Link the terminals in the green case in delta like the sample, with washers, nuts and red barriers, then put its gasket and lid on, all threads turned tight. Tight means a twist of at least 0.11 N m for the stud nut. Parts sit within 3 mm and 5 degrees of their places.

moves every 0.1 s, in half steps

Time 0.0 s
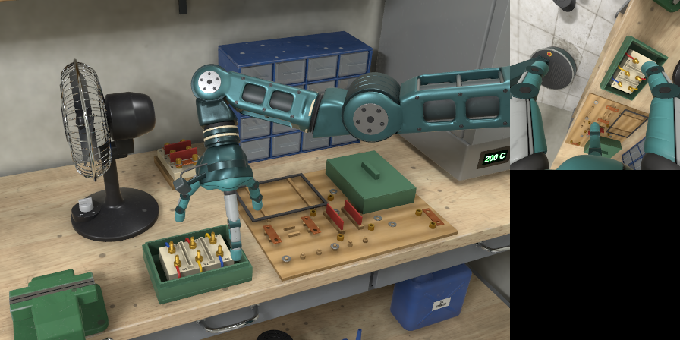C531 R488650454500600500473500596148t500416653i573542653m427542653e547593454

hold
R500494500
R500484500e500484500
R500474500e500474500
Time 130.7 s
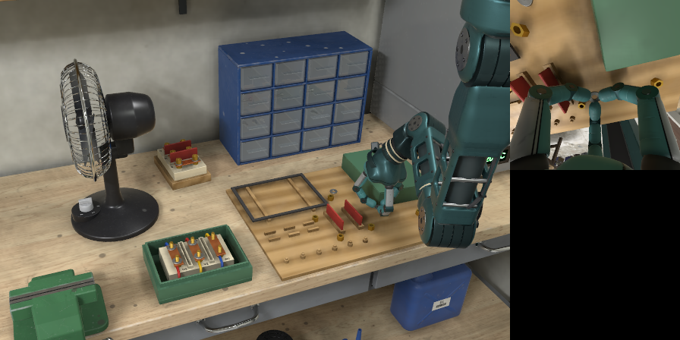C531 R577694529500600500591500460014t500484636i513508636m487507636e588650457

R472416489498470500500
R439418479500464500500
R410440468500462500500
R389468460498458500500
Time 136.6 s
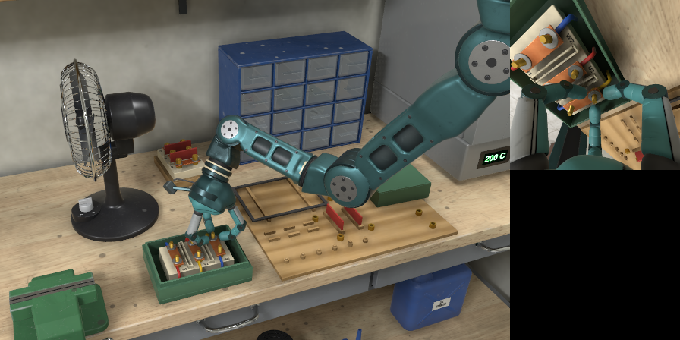C531 R480691493500600500566500575028t500477637i519511637m481511637e547636471

hold
hold
R500484500t500499500i502501500m498501500
R504466503500502500500
R521446518500512500500
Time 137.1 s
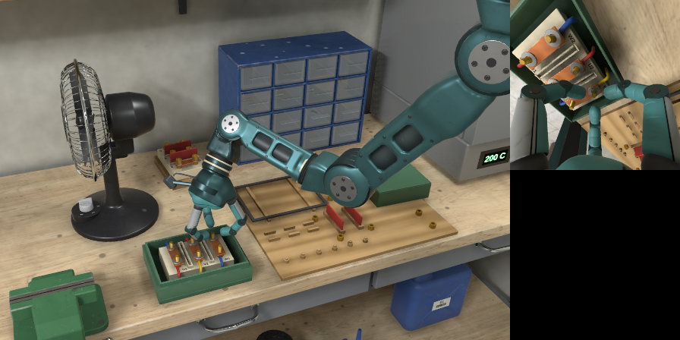C531 R480687494500600500567500575031t500476637i521512637m479512637e547636471

R544440538500522500500t500499500
R570456561500532500500
R590480577498536500500
R600496587498540498500
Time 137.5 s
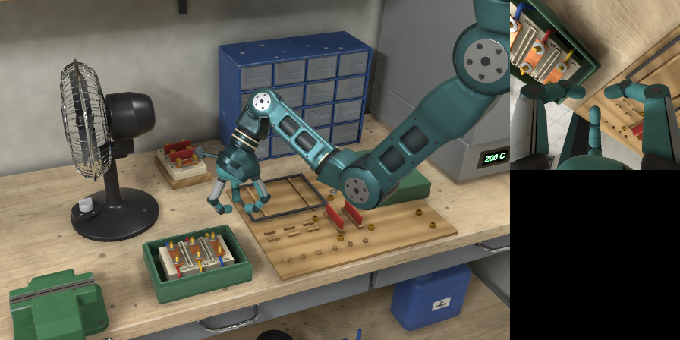C531 R495679507499600500582501558032t500476636i521512637m479512637e555640473

R600498589500540498500
R598500586500538498500
R597500584500538500500
R599502584500538498500
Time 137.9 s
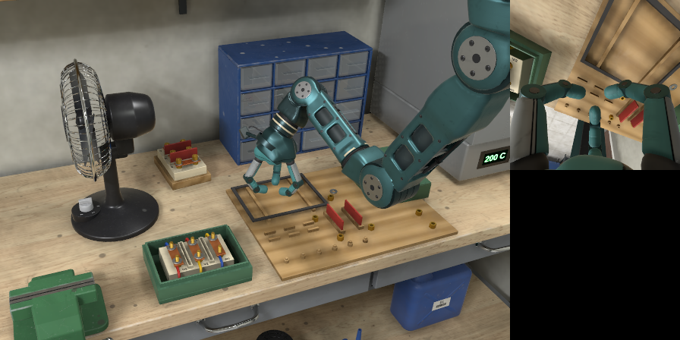C531 R516679524499600499594501533032t500476636i521512637m479512637e565642477

R598502586502538498500
R598500588502538498500
R598500588500538500500
R598502586500538500500
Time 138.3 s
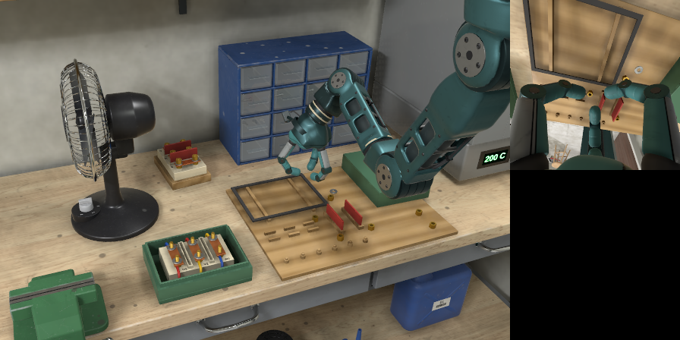C531 R536679542499600499600501506032t500476636i521512637m479512637e574641483

R595508584500538498500
R584526574502536498500
R569546559502534498500
R542560536502528498500
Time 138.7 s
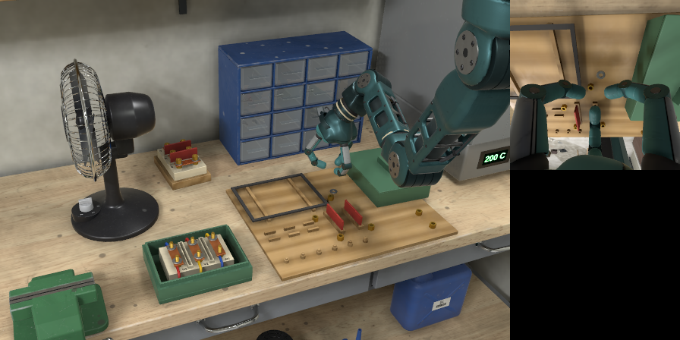C531 R553686556500600500598500481032t500476636i521512637m479512637e580639489

R519560518500520498500
R505548505500510500500
R500532500502504500500
hold
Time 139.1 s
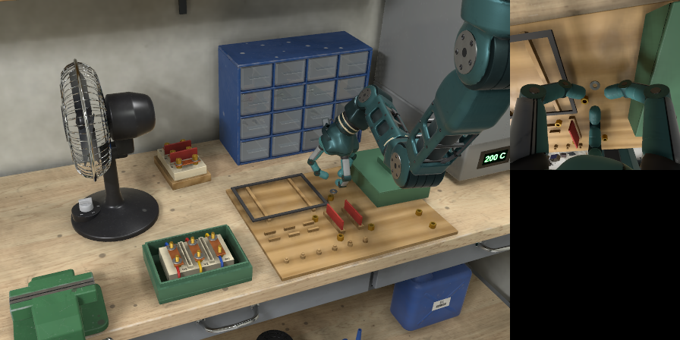C531 R554694558500600500597500474032t500476636i521512637m479512637e581639488

hold
R500500500
hold
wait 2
R498504500
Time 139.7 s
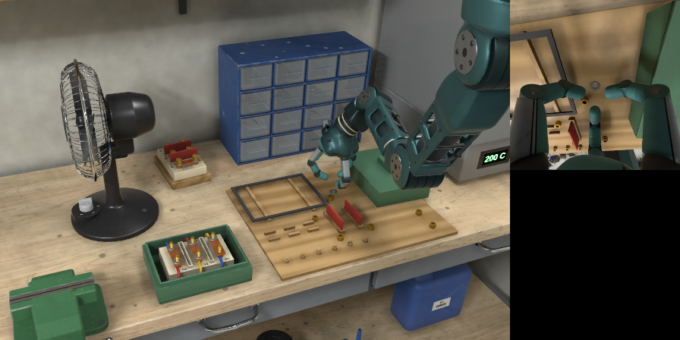C531 R554695558500600500597500474032t500476636i521512637m479512637e581639488

R500510500
R500514500
R500514500
R500516500
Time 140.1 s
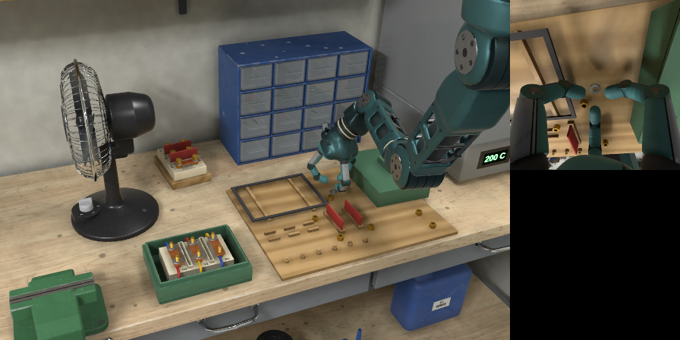C531 R554697558500600500597500474032t500476636i521512637m479512637e581639488

R500518500
R500520500
R500520500
R500520500
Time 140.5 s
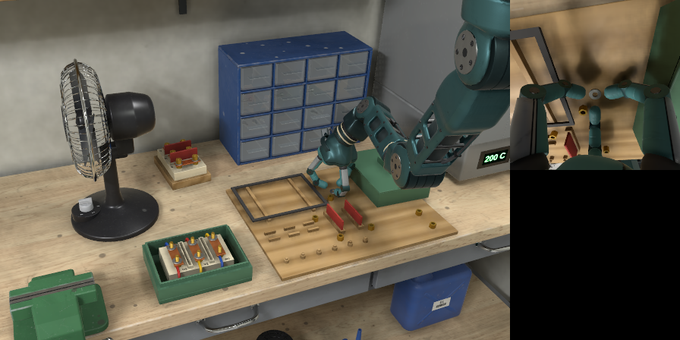C531 R554702558500600500597500474032t500476636i521512637m479512637e581639488

R500518500
R500510500
hold
Rt500503500i498499500m502499500
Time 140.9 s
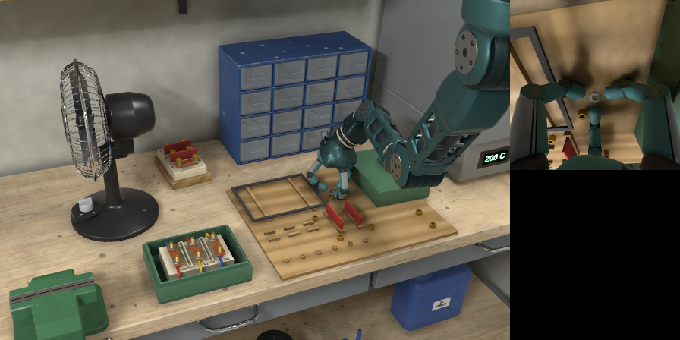C531 R554703558500600500597500474032t500476636i521512636m479512636e581639488

Rt500505500i496498500m504498500
Rt500505500
Rt500504500i496498500m504498500
Rt500503500i496498500m504498500
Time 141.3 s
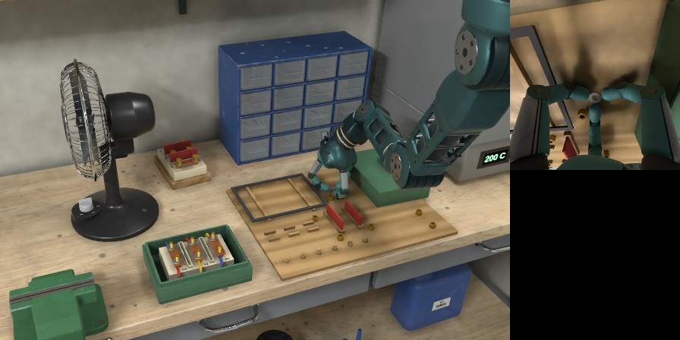C531 R554703558500600500597500474021t500482636i517510636m483510636e581639488

Rt500503500i496498500m504498500
Rt500503500i496498500m504498500
Rt500504500i496498500m504498500
Rt500504500i496498500m504498500
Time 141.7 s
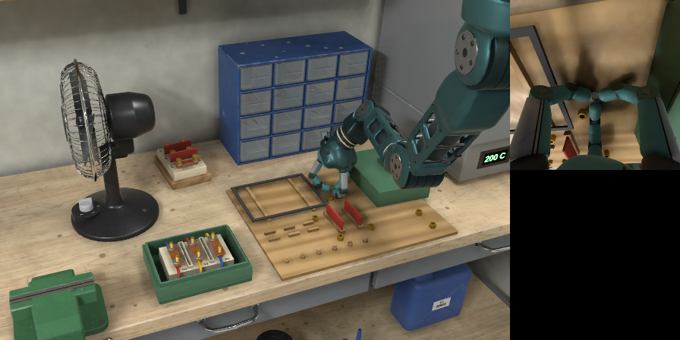C531 R554703558500600500597500474014t500485637i513508637m487508637e581639488

Rt500500499i498499499m502499499
Rt500502497i496497496m504497496
Rt500503496i495497495m505497495
Ri495497496m505497496
R498496500t500503498
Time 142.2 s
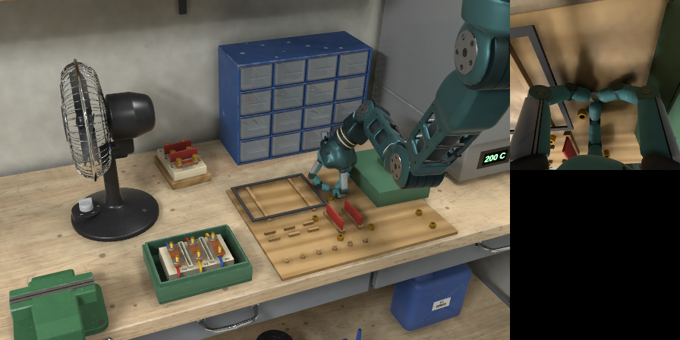C531 R554703558500600500597500474014t500484636i513508636m487507636e581639488

R498490500m504497497
R500484500
R500480500
R500480502
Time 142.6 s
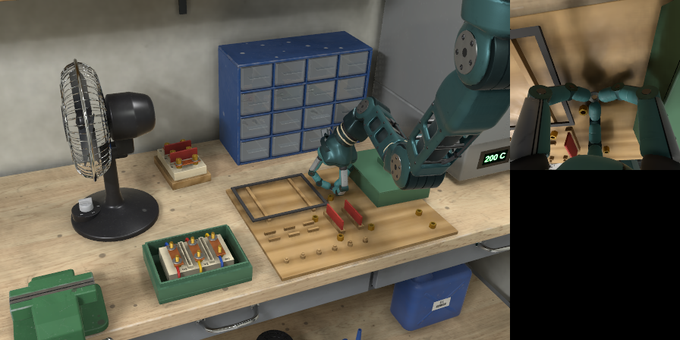C531 R554701558500600500597500474014t500484636i513508636m487507636e581640487

R500484500
hold
hold
hold
hold
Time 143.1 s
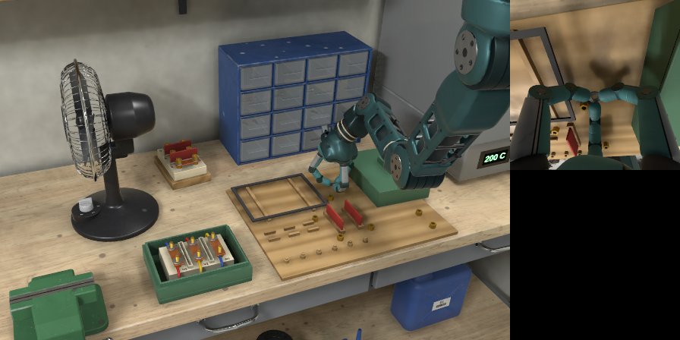C531 R554699557500600500597500474014t500484636i513508636m487507636e581640487

hold
R500484500
R498464498500498500500
R492436490500494500500
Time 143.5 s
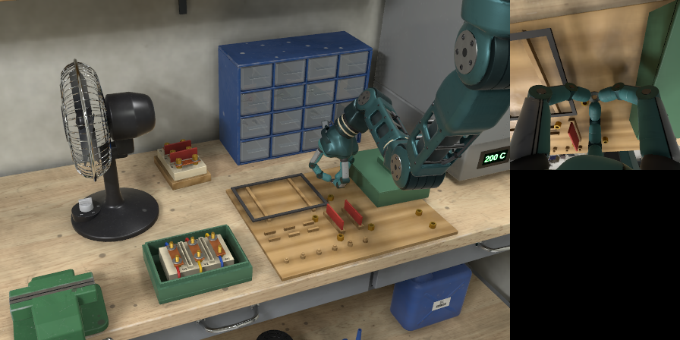C531 R554694557500600500597500475014t500484636i513508636m487507636e581640487

R479418478500492500500
R457420454498492500500
R435440430498492500500
R420468413498492500500
